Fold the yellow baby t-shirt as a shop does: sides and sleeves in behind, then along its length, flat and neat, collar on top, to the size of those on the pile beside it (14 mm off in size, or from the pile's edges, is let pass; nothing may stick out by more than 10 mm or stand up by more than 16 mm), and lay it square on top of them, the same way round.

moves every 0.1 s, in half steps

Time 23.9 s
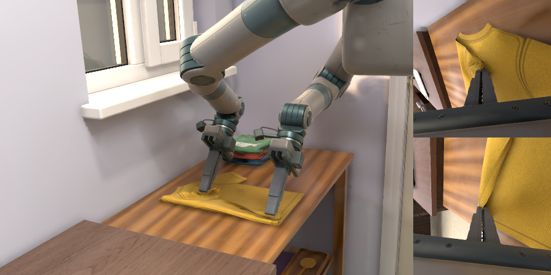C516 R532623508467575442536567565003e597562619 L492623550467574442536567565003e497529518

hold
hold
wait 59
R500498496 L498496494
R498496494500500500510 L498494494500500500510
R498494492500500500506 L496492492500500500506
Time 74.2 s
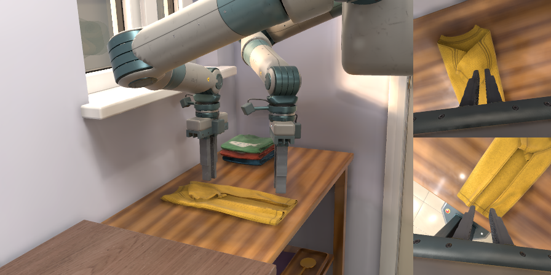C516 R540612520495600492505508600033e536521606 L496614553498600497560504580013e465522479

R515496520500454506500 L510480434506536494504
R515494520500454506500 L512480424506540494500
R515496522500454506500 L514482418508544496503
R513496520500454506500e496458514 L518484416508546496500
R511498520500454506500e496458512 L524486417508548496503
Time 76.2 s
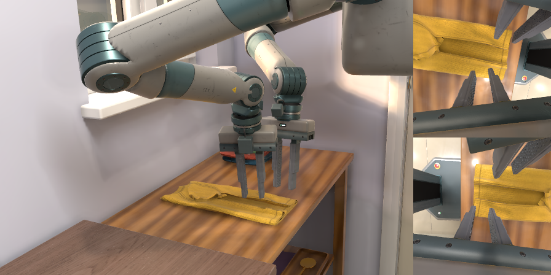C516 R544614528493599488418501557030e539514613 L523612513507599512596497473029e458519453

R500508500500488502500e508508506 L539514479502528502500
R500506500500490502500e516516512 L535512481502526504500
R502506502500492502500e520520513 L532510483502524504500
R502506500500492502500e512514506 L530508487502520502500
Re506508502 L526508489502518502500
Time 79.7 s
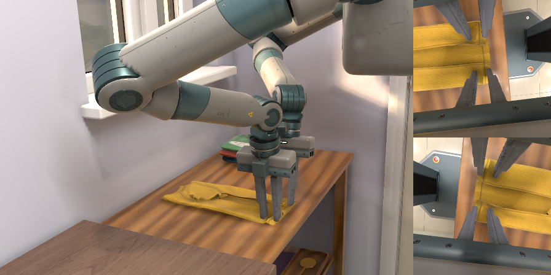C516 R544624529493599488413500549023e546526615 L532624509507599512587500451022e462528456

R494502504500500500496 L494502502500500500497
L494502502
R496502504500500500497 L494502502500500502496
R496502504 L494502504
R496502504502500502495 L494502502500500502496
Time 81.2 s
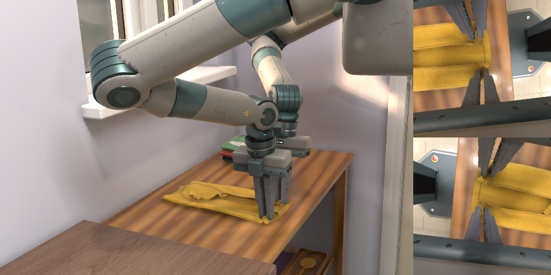C516 R541624530493599488413500549008e546525615 L530624509507599512587499451008e461526456

hold
hold
hold
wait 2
R502490500 L500492500
R500480502 L500482500
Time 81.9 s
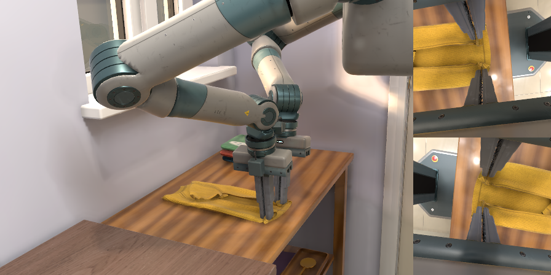C516 R541624530493599488413500549003e546525615 L530624510507599512587500451003e461526457

R500472502 L498472502
R498470502 L498468502
R496468502 L496468502
R494468504500500502500 L494468504
R492468506 L492468506502500500500
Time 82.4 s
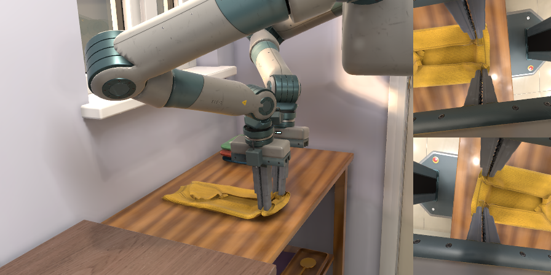C516 R540618530493599488413499549003e545521617 L529618510507599512587500451003e460522457

R490468508502500502500 L490468508
R486468510 L488468508502500502500
R486468510 L486468510
R484468510 L484470512
R482468511500500502500 L482470513500500502500
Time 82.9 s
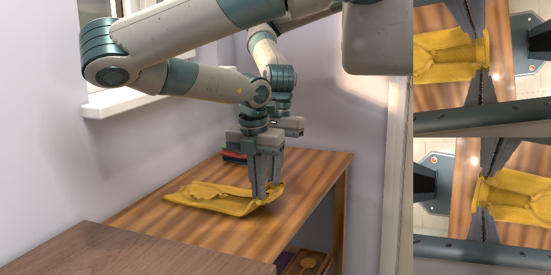C516 R537611532492599489413498549003e544515618 L526612512506599513587501451003e458517457

R480470511 L480470513500498502500
R480472513502502502500 L480470513
R478472513502502502500 L478470513502498502500
R480472513 L480474513
R486480510 L486480510
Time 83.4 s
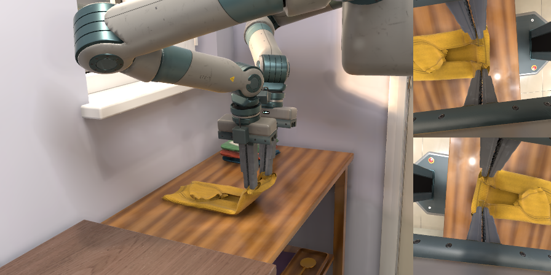C516 R532606535491599490413497550003e544509620 L521606515505599514588503452003e456510457

hold
R500496502500500502500
R500498500
hold
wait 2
R494490504 L492490504500500502500
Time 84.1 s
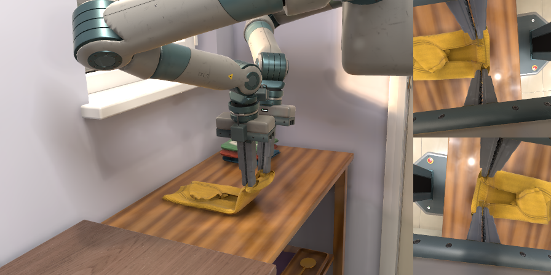C516 R532605536490599490413496550003e544507621 L520605516504599514588503452003e456509457

R486482510e496468504 L486482508
R478472513502500502500e496462506 L478472513500498502500
R478470515e498460508 L478472515502498502500
R478470515502500502500e502468508 L476470515502498502500
R476470515502500502500e502464510 L474470515502498502500
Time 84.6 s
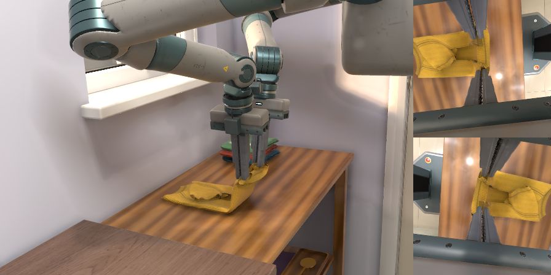C516 R527600538489599491413495549003e543501622 L516601518503599514588504453003e455504457

R474470517e502462508 L474470517502496502500
R472470517502500504500 L473470519
R469472519 L471472519502496504500
R467474519502502504500 L469474519
R465476521 L465476521502496504500
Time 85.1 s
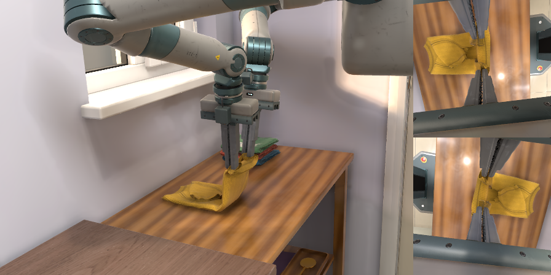C516 R521595542487599492413493549003e544494624 L510595522501599516589506455003e454498456

R465478523502502504500 L465478523502496502500e496468498
R463482523502500504500 L463484523502494502500
R463488523502500504500 L461488525502494504500
R461492525502500504500 L461492523502494504500
R461496525502500504500 L461496525502494504500
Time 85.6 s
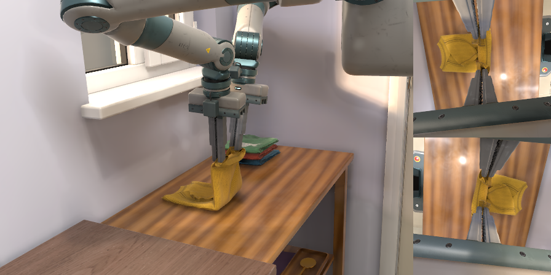C516 R513592547485599493414491550003e545490625 L502592527499599517591508458003e453493456

R461502525502500504500 L463502523502494502500
R463506523502502504500 L463506523502492502500
R465512523504502504500e498500498 L465510521504492502500
R467514521e498498500 L465514521504492504500
R469516519502500504500 L467516519504494504500
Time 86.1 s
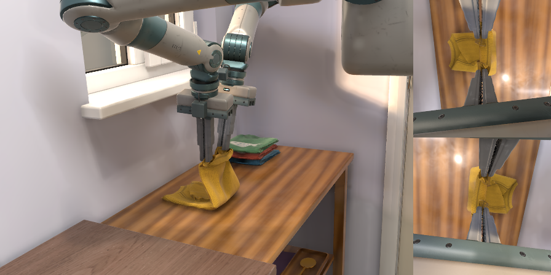C516 R506593552483598494414488550003e546489626 L495593531497598518592510463003e453493455

R470518517502500504500 L469520519502494502500
R472520517 L472520517502494502500
R471520519502500504500 L474520517502494502500
R474520517 L476520515502494502500
R476520517502500504500 L476520515502494502500
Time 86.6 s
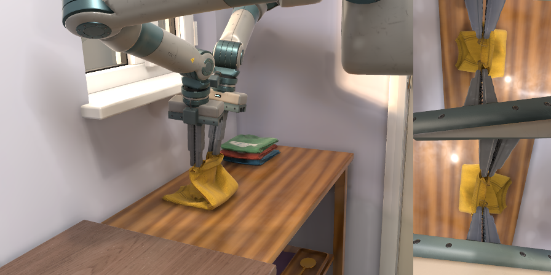C516 R500597555481598495415486550003e546491626 L488597535495598519594512467003e453496456

R478520515 L476520515502494502500
R478520515502502504500 L478520515502494502500
R478520513 L478520515502494502500
R478520513 L478520513502494502500
R478520513502500502500 L478520513502492502500
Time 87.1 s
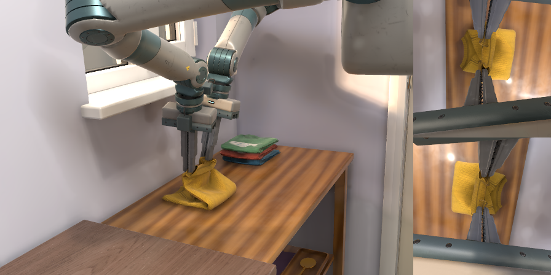C516 R494602559479598496415484551003e545494625 L483602539493598520595513471003e454499457

R478520515 L478520513
R480522513502500504500 L480522513502494500500
R480522513 L480522513502494500500
R482524511 L482522511502494500500
R482522511 L482522511502494502500
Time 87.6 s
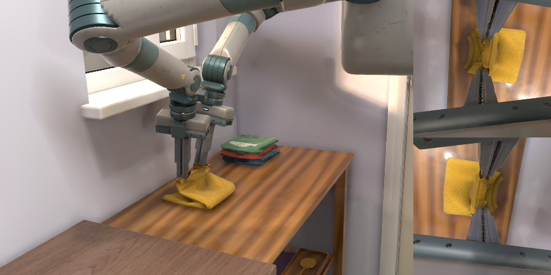C516 R490606562478597497415482550003e545497624 L478607542492598520596513475003e455502459

R484524510502500502500 L484522510502494502500
R486522510e492510492 L488524508
R492516506 L494516504
L498508502
hold
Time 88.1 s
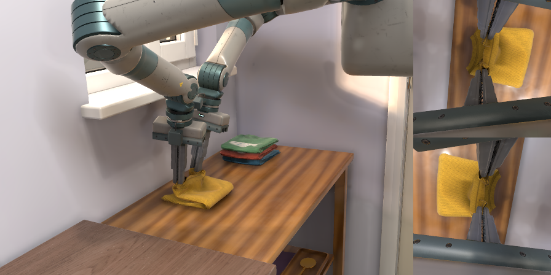C516 R486611564477597498416481550003e544499623 L475612543491597521597514478003e455505459

hold
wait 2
R504500498 L502500498
R506502496 L504502496
R510506494 L508504496
R510508494 L510506494500500498500
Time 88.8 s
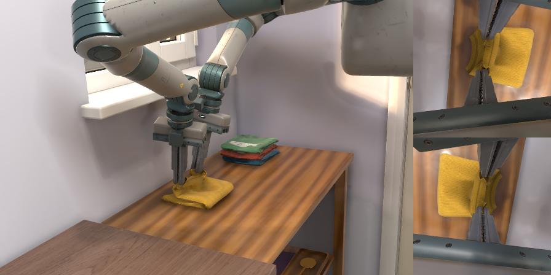C516 R487612563477597498416481550003e544500623 L476612543490597521597514478003e455506459

R510510494498500498500 L510510494
R508510496 L508512494
R506512496 L506514496498500498500
R506514496500500498500 L504514498
R504514498500500498500 L504514498
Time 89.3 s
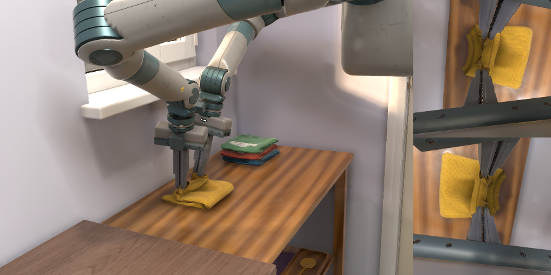C516 R488615563478598497415483550003e544502623 L477615543492598520597512478003e456508460

R504514498 L502514498
R502512500498500498500 L502512498500500498500
R502510500 L502510500
R502506500
hold
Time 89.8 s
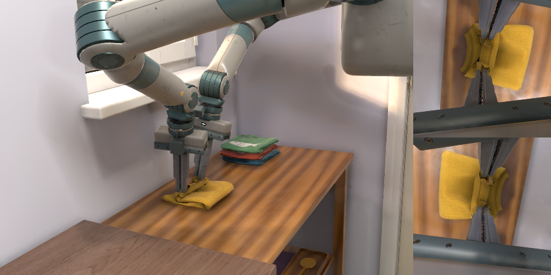C516 R488617563480598496415484550003e544503622 L477618543493598520597511478003e456509460

hold
hold
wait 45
R502496498500500500509
R502494498500500500510 L502496498500500500510
R502492498500500500505 L502494498500500500506
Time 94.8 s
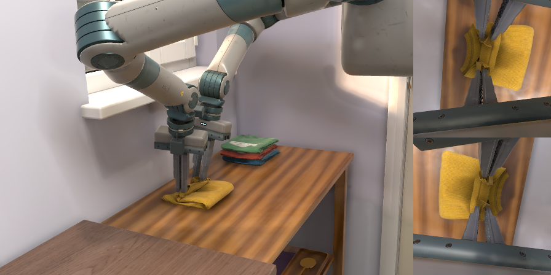C516 R488617563479598496415484550014e544503622 L477618543493598520597511478003e456509460

R502492500500500500503 L502492498500500500507
R502492500 L502490500
R502492500500500500509 L502490500500500500510
R504492498 L504490500
R506492496500500500511 L506492498500500500511
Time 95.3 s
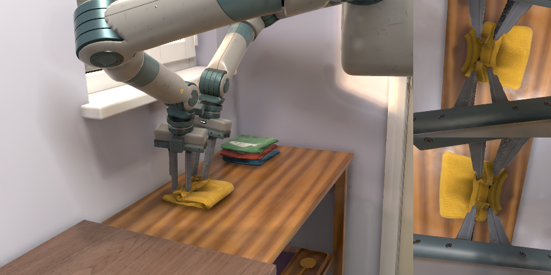C516 R488616563480598496415484550026e544503622 L477616542493598520597511478026e456508460

R508492494 L508492496
R510492494500500500509 L510492496500500500509
R512494494 L512494496
R512494492500500500506 L512494496500500500506
R512496492 L512496496
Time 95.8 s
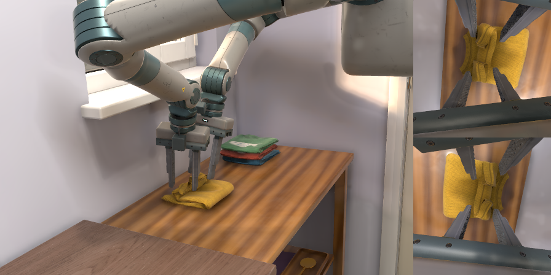C516 R490615562480598496415484550052e544502623 L479615542493598520597511478052e456508459

R510496494 L510496496
L508496496
hold
hold
hold
R502500498502500502500 L500502498500500502500
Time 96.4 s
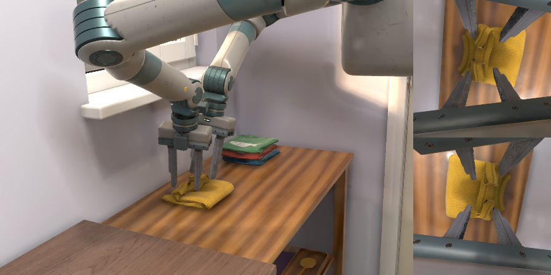C516 R491614561480598496415484550052e545502623 L480615542493598520597511478052e456508459

R502502498 L500504496
R502506498502500504500 L498506494502500504500
R500508498502500504500 L498508492502500504500
R498508498502500506500 L498508492504500506500
R498508498504502506500 L498508492504500506500
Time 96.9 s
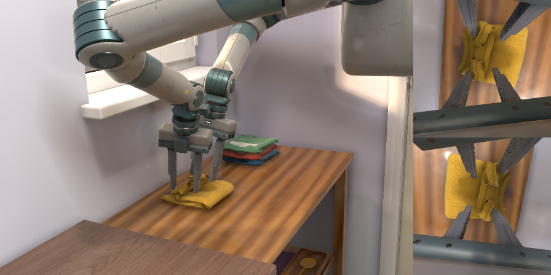C516 R491616561477597497415482550052e545504623 L479616541491597521597514478052e456509458

R496508500504502506500 L498508494504500506500
R496506500504502506500 L496506496504498506500
R494504502504500506500 L496504498504498506500
R492500504504500506500 L494502502504498506497
R490500506504500508500 L490500506504500508508
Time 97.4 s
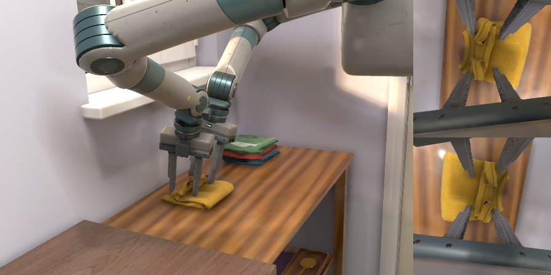C516 R490617561473596500417477550052e545506622 L478618540487596523596518479049e456511457

R486498510504502508497 L484498510504500508500
R484498512504502508500 L482498511504498508497
R480498511504502506500e494500494 L480498511504498506500
R482498511504500506500e494498494 L482498511504498506500
R482498509504500506496 L482498509
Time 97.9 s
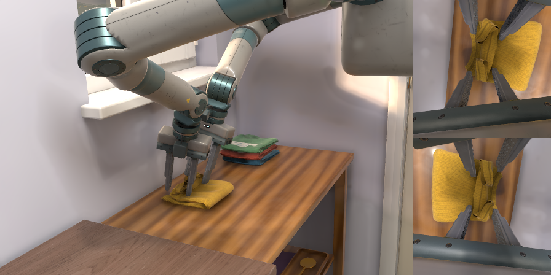C516 R486617563469595502418472551049e545507622 L474618542482595526595523480047e456512457

R484498510504500506500 L486498510502500506500
R486500508 L486500510502500506495
R488500508502502504500 L488500510504500506500
R488500506502502504495 L488500508
R490498506502500504500 L490498506
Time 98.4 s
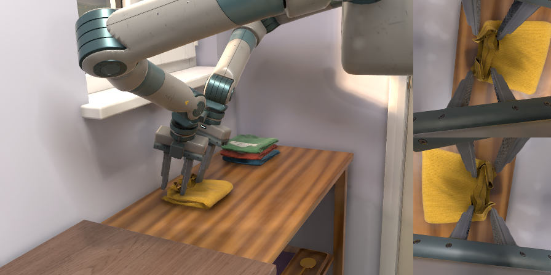C516 R483617565466594504420469550040e544507622 L471618544479594527594527481042e457513458

R492498504502500504500 L492498506502500502497
R494498504 L494498504
R494500504502500502500 L496500504502500504500
R496500504502500502500
hold
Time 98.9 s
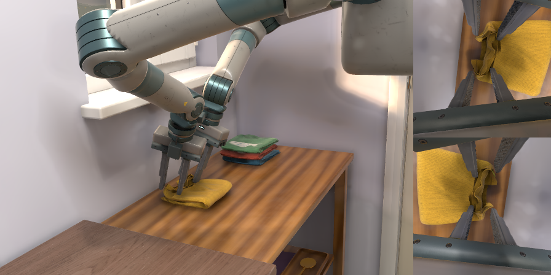C516 R481618566464593505420466550040e544508621 L469618545477593528594529481039e457513458

R502498500 L502498500
hold
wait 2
R500496500 L500496500
R498496500 L498494502
R496492502500500502500 L496492502
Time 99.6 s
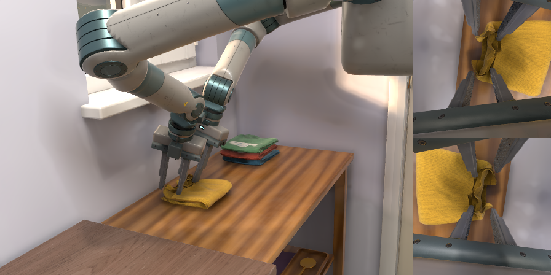C516 R480617566464593506420466550040e544508621 L469618546477593528594529481039e457513458

R494492504 L494490504502498502500
R492490506502500504500 L492490504
R490492506 L490490506502498504500
R490492506502502504500 L488492506
R488494506502502504500 L488494508502500504497
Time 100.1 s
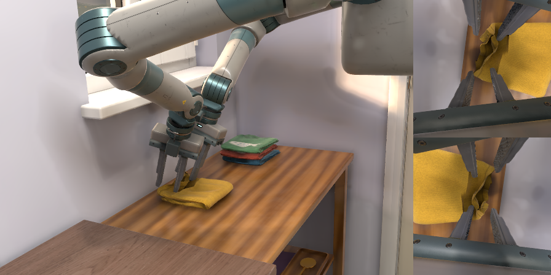C516 R478616568462592507421464550040e544507622 L467616547475592529593531483036e457512458

R488496508502502504500 L486496508502500504500
R486498508504500504497 L488498508502500504500
R486498508504500504500 L488500508502500504500
R486500508504500504500 L488500508504500506500
R488500508502500506500 L488500508
